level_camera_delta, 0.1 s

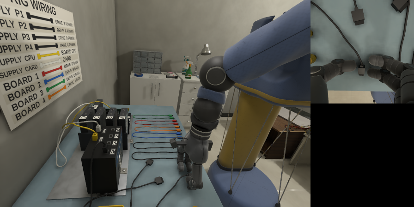R 140 421 341, -6 100 -1, -6 0 100, 24, tips 0 -24 159, 15 23 160, -15 22 160. Base. Camera 1231, 3 41 91, 100 -7 0

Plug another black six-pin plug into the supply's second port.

R501500501500500500499t500500500i500500500m500500500 B500500500
